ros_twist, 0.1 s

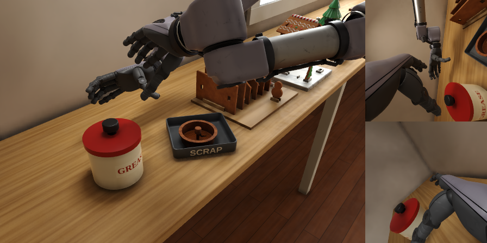R 342 -57 958, 24 91 -34, 97 -25 0, 96, tips 16 -38 107, 29 132 105, 5 133 105, -19 133 101, -45 125 82. L 287 53 1066, 62 -17 -76, 6 98 -17, 96, tips 15 12 123, 26 -105 125, 5 -106 126, -16 -106 122, -40 -102 103. Base. Camera 316 600 1321, -16 -81 -56, -98 20 -1

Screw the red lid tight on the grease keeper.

finished: true
